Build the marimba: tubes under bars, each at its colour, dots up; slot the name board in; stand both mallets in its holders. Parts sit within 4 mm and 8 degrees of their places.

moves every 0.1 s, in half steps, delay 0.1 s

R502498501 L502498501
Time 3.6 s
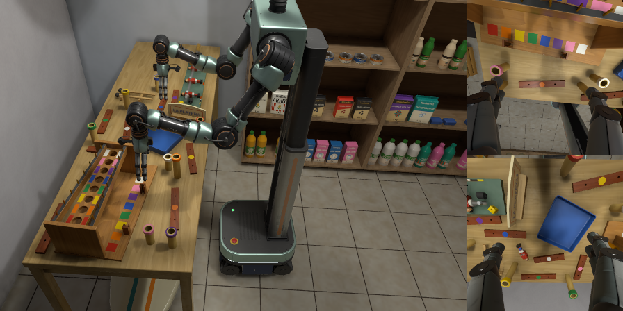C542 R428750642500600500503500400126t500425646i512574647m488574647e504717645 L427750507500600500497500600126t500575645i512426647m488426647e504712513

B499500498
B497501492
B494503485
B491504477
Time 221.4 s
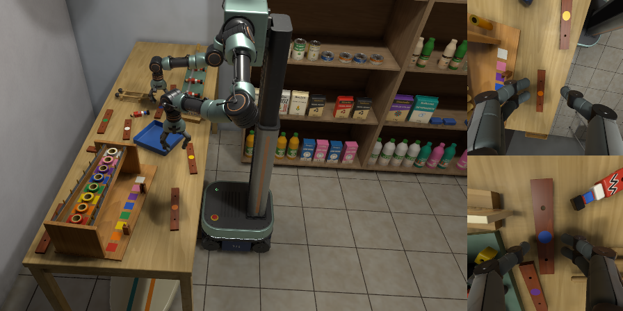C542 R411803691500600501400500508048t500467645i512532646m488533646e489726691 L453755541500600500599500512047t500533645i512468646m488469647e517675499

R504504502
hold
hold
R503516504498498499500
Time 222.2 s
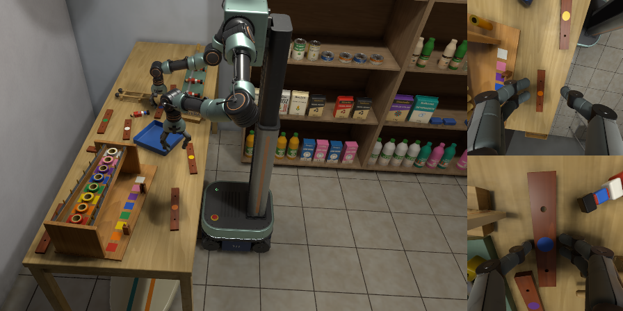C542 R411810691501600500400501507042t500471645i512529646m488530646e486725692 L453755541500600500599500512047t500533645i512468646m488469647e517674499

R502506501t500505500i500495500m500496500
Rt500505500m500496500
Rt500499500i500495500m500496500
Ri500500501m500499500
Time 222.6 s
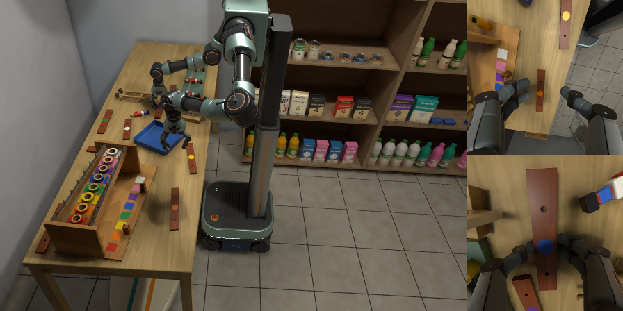C542 R411811691500600500400500507034t500474646i512525647m488525646e485725692 L453755541500600500599500512047t500533645i512468646m488469647e517674499

Rt500506498i500496499m500497499
Rt500513496i500494498m500494498
Rt500516495i500489497m500490497
R506498501
R506484501t500512496i500488497m500489497
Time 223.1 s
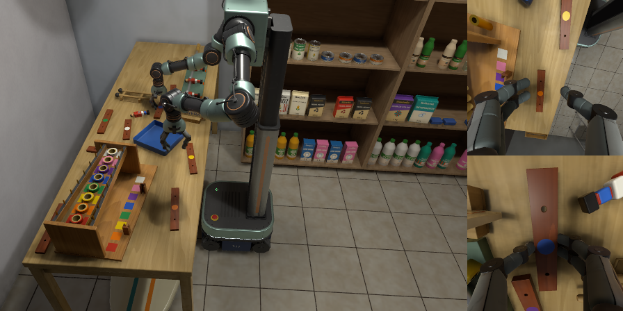C542 R411811691500600500400500507031t500477645i512525646m488525646e485725692 L453755541500600500599500512047t500533645i512468646m488469647e517674499

R502464505500498500500
R486444522500492500500
R471428541501484498500
R454416557500478496500
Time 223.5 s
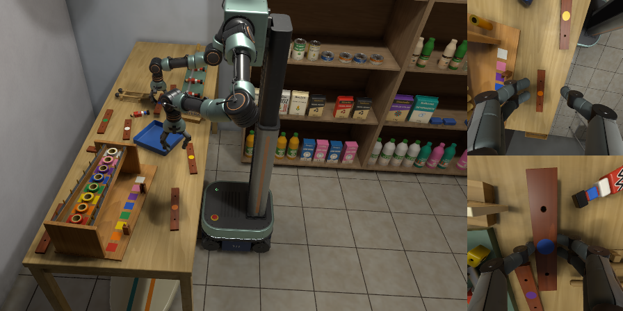C542 R409803694500600500400500503031t500477645i512524646m488524646e487725693 L453755541500600500599500512047t500533645i512468646m488469647e517674499

R446412567499476493500
R445408570498476495500
R448408568499476497500
R447402569500476500500
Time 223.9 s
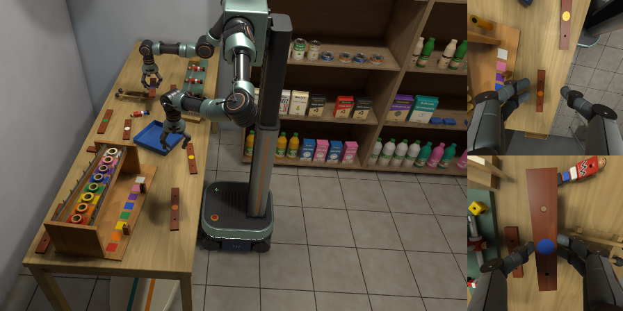C542 R397784708504600500401504485031t500477645i512524646m488524646e476720702 L453755541500600500599500512047t500533645i512468646m488469647e517674499

R452406565499478502500
R454406566499480502500
R456410565499480502500
R459418560500482504500
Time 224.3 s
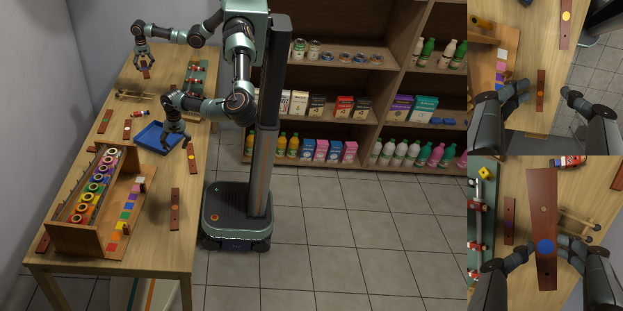C542 R386763723503600500405503469031t500477645i512524646m488524646e465710711 L453755541500600500599500512047t500533645i512468646m488469647e517674499

R467434548500486504500
R479450534500490504500
R489466521499494502500
R497484510500496500500
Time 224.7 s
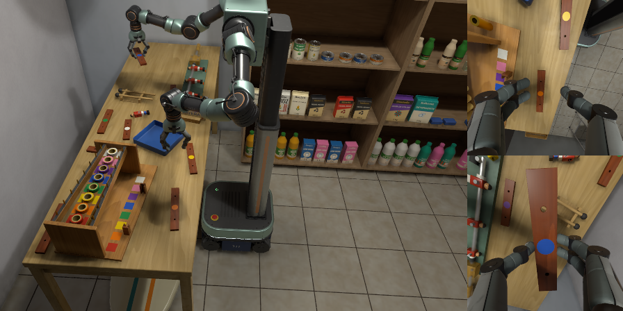C542 R380751731500600500408500460031t500477645i512524646m488524646e458701717 L453755541500600500599500512047t500533645i512468646m488469647e517674499

hold
hold
hold
hold
B500502503
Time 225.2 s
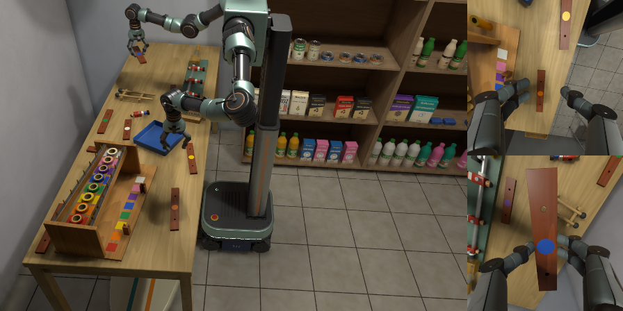C542 R379750733501600500409501459031t500477645i512524646m488524646e457700717 L453755541500600500599500512047t500533645i512468646m488469647e517674499

B498507513
B495514528
B493522543
B491529555
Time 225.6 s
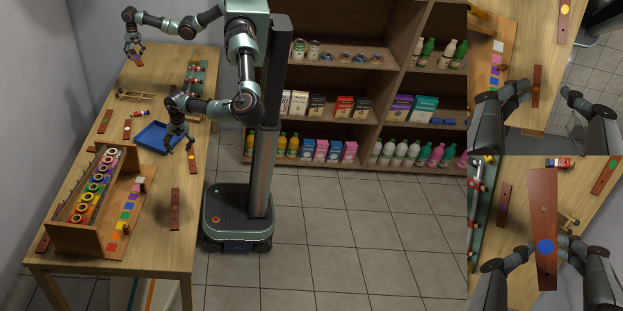C542 R375750721501600499411500454031t500477645i512524646m488524646e455700712 L459755534500600499599500517047t500533645i512468646m488469647e523674495

B489534564
B488536569
B487537571
B487537573
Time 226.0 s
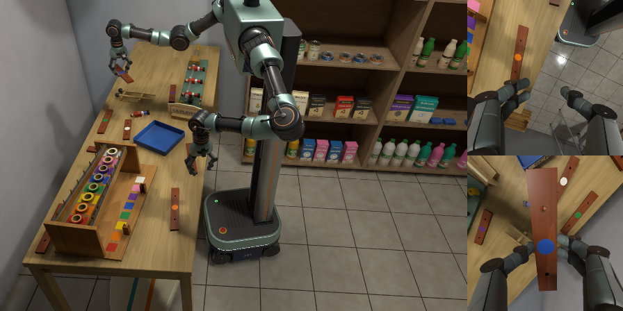C542 R366750672501600500422501437031t500477645i512524646m488524646e447700682 L486756505500600500593500536047t500533645i512468646m488469647e554673482

B488535568
B489531562
B491526551
B493520539
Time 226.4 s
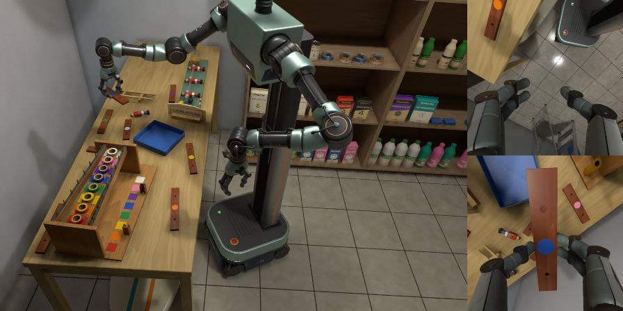C542 R368749623500600501436501423031t500477645i512524646m488524646e444700648 L519756484500600500584500554047t500533645i512468646m488469647e591674475

B496513526
B499505512
B502500508
B504500518
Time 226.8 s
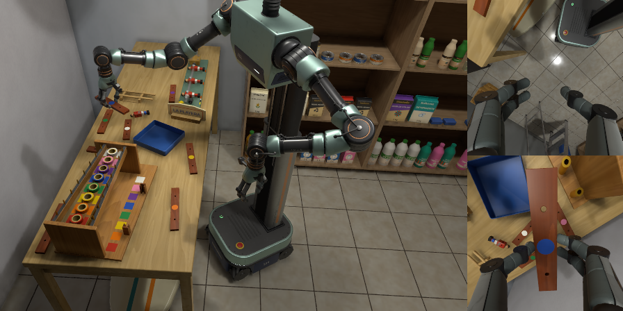C542 R371749608500600501442501419031t500477645i512524646m488524646e445699634 L530755478499600500580500560047t500533645i512468646m488469647e606674474

B507501533
B510501547
B512502559
B513503566
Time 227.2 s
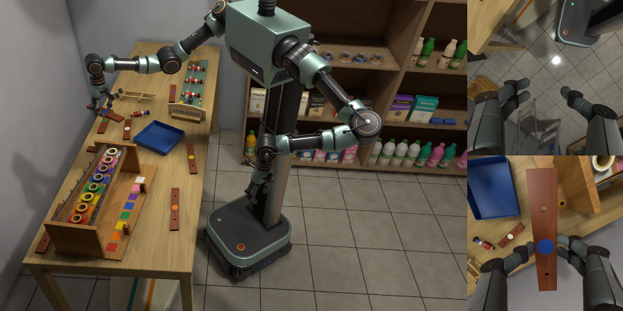C542 R367750586500600500451500413031t500477645i512524646m488524646e440700622 L540755476500600500573500568047t500533645i512468646m488469647e615674478

B515503571
B515502573
B514501570
B513501566
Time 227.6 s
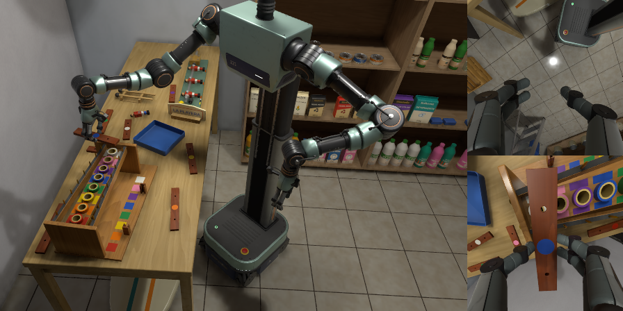C542 R370750542500600501471501404031t500477645i512524646m488524646e433700595 L563755471500600500557500582047t500533645i512468646m488469647e634674490

B512501557
B510502548
B507501534
B504501520
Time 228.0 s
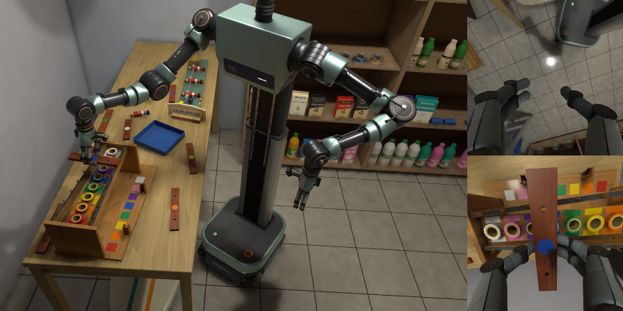C542 R378750510500600501487501401031t500477645i512524646m488524646e432700570 L579755472500600500543500590047t500533645i512468646m488469647e648674503

hold
hold
hold
hold
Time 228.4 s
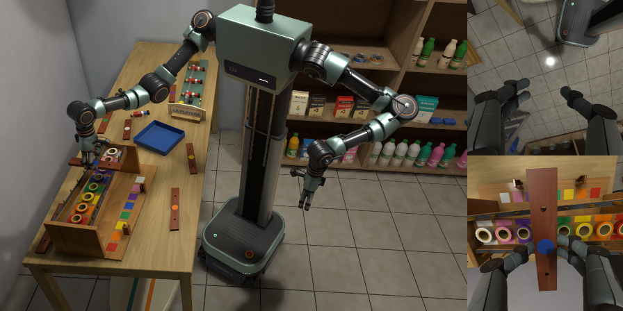C542 R379750507500600501489501401031t500477645i512524646m488524646e432700566 L582755473500600500541500591047t500533645i512468646m488469647e651674506

hold
hold
hold
hold
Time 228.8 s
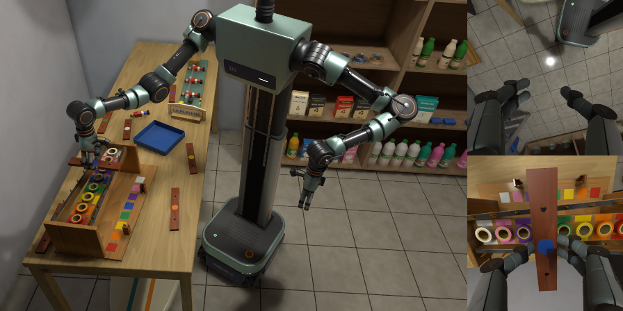C542 R379750506500600501489501401031t500477645i512524646m488524646e432700566 L582755472500600500541500591047t500533645i512468646m488469647e651674506

hold
R497516510
R495536513
R496540512
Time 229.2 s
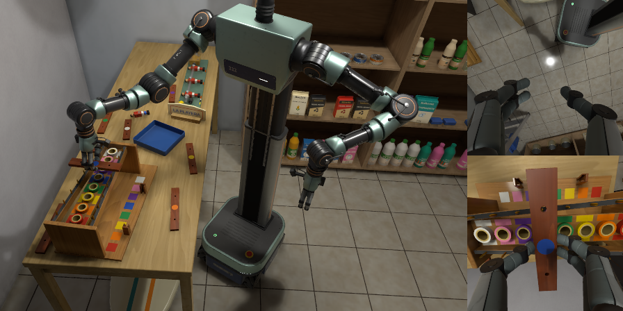C542 R379752507500600501489501401031t500477645i512524646m488524646e432700566 L582755472500600500541500591047t500533645i512468646m488469647e651674506

R498532508497500501500
R500518504
hold
hold
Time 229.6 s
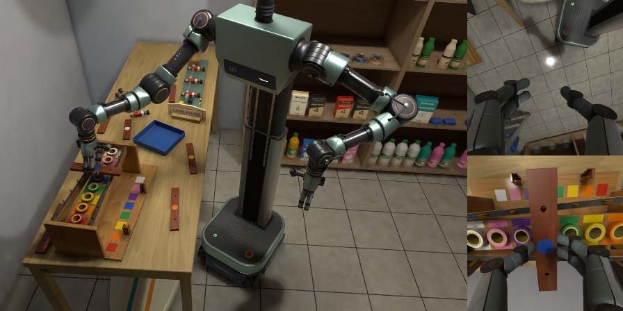C542 R378758508500600500489500401031t500477645i512524646m488524646e432702568 L582755472500600500541500591047t500533645i512468646m488469647e651674506

hold
hold
R501504503
R501512503
R500518504
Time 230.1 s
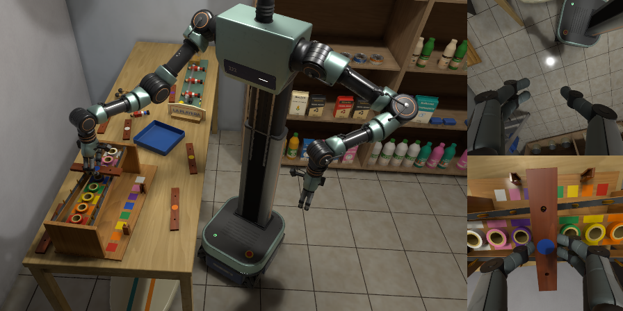C542 R378759508500600500489500401031t500477645i512524646m488524646e433701567 L582755472500600500541500591047t500533645i512468646m488469647e651674506

R500518504
R501520503
R501522503t500509498i500491498m500492498
R501514503t500503499i500497499m500497499
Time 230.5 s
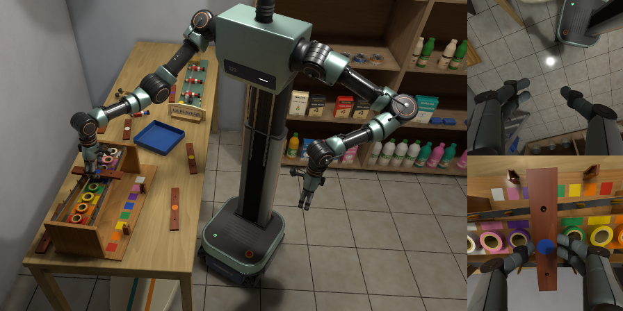C542 R378764508500600500489500401031t500477645i512524646m488524646e433702567 L582755472500600500541500591047t500533645i512468646m488469647e651674506

R501506503t500499500i500501500m500501500
Rt500498500i500502500m500502500
Ri500502500m500502500
hold
hold
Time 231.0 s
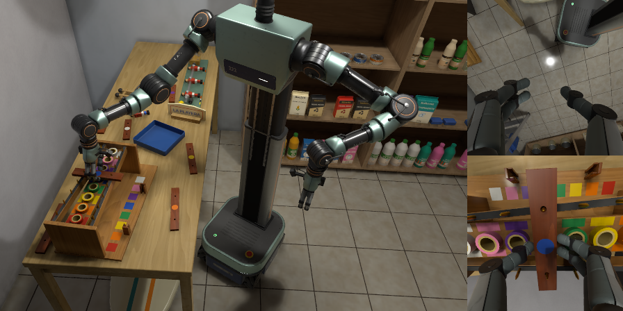C542 R378766508500600499489499401036t500474645i512527646m488526646e433701567 L582755472500600500541500591047t500533645i512468646m488469647e651674506

R501478503499500502500m500499500
R500460504m500499500
R500458513498502499500t500499500
R500468525499506497500t500495500i500504500m500504500
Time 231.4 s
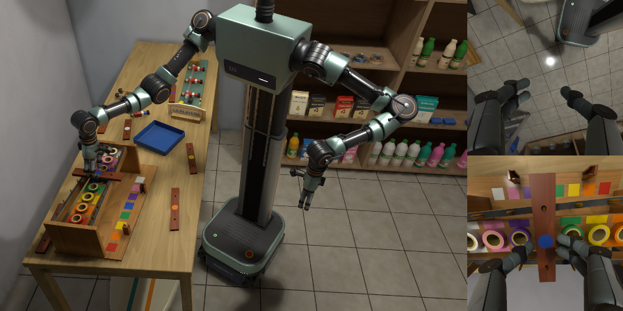C542 R378761509499600499489499401036t500474645i512527646m488526646e433702568 L582755472500600500541500591047t500533645i512468646m488469647e651674506

R502480556501510494500t500494500i500505500m500506500
R506490587503514490500
R511494612505518487500t500497500
R513492625505518487500
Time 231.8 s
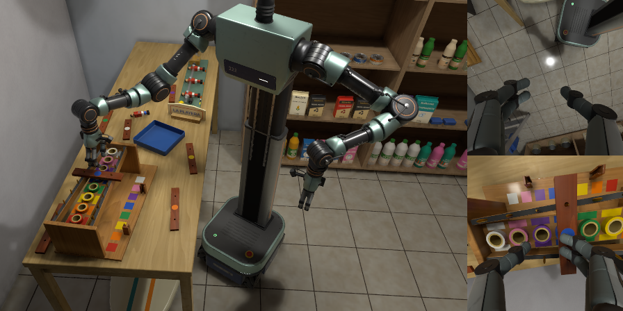C542 R379757522504600500480501402046t500468645i512531646m488531646e431707578 L582755472500600500541500591047t500533645i512468646m488469647e651674506

R513488625506516489500
R514488627507516490500
R515494626507518490500
R510502626509520491500
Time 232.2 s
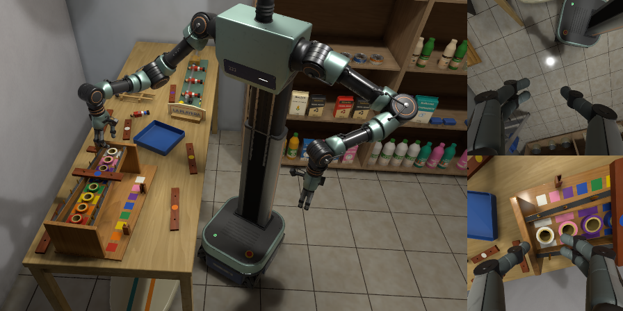C542 R382755550512599504468507405047t500467645i512532646m488532646e426709605 L582755473500600500541500591047t500533645i512468646m488469647e651674506

R504518624511524492500
R497536621510528494500
R489552614508532498500
R483560609508534502500
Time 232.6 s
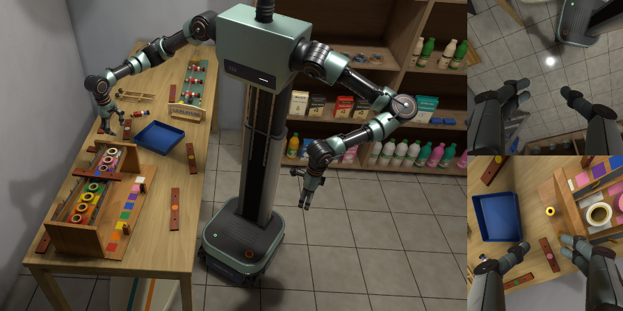C542 R383759573517598508454515412047t500467645i512532646m488532646e423698631 L582755473500600500541500591047t500533645i512468646m488469647e651674506

R481564608507536504500
R480564605503538506500
R482562606502540508500
R486562608502542510500
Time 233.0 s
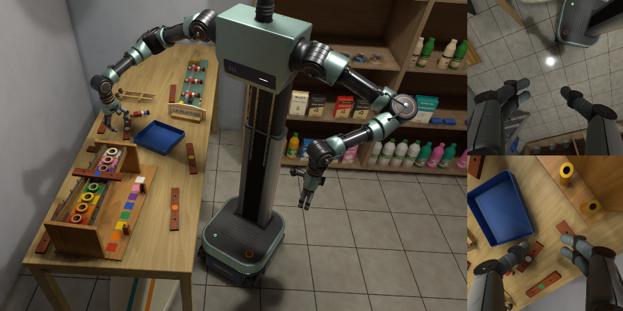C542 R379775599516598507429517432047t500467645i512532646m488532646e423688644 L582755473500600500541500591047t500533645i512468646m488469647e651674506

R487564609499548511500
R491564606497550514500
R491564606498552517500
R492558600498548517500
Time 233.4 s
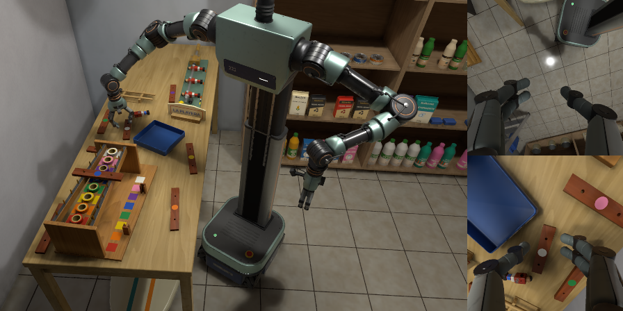C542 R376790622509600502408509462047t500467645i512532646m488532646e425683652 L582755473500600500541500591047t500533645i512468646m488469647e651674506

R494554583499538515500
R498548560501526512500
R498538529
R500528509501504503500
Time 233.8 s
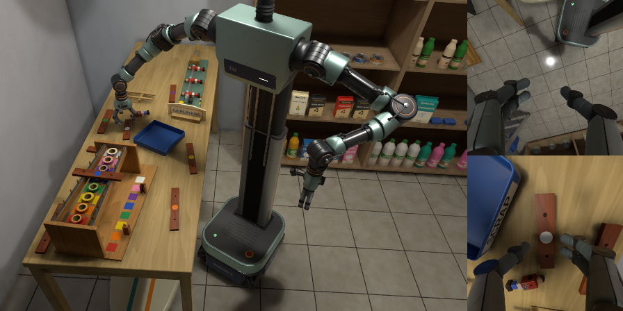C542 R374801638500600500401500486047t500467645i512532646m488532646e430688654 L582755473500600500541500591047t500533645i512468646m488469647e651674506

R501512498
hold
hold
R502498501
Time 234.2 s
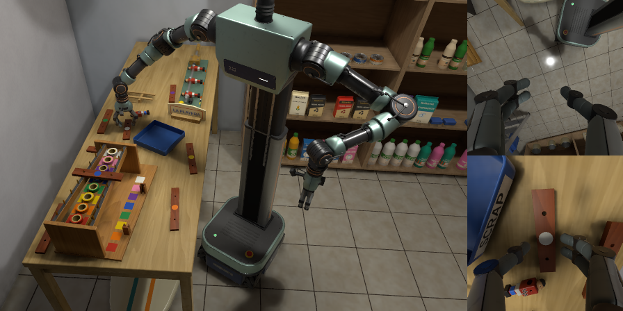C542 R374804638499600500401499487047t500467645i512532646m488532646e432692652 L582755473500600500541500591047t500533645i512468646m488469647e651674506

hold
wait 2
R501500498
hold
hold
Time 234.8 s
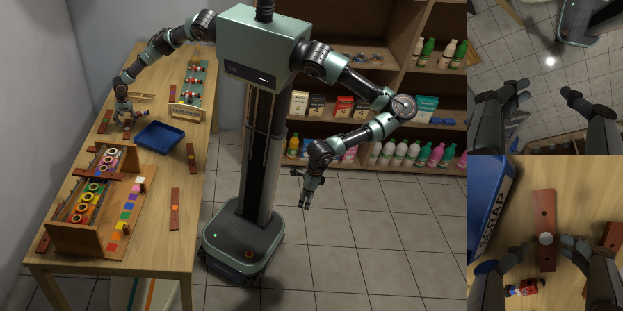C542 R374804638499600500401499487047t500467645i512532646m488532646e432693652 L582755473500600500541500591047t500533645i512468646m488469647e651674506

hold
R499506502
R499516502499498497500
R502524501
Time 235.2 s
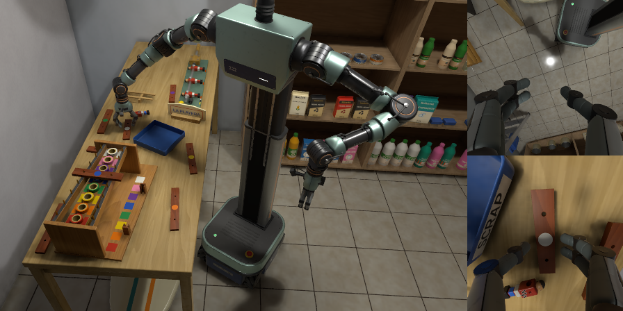C542 R374805638500600500401499487047t500467645i512532646m488532646e432694651 L582755473500600500541500591047t500533645i512468646m488469647e651674506

R503528499500500500500t500504500i500496500m500496500
R500522500i500495500
R500514500t500504500m500496500
R502508501t500504500i500495500m500496500
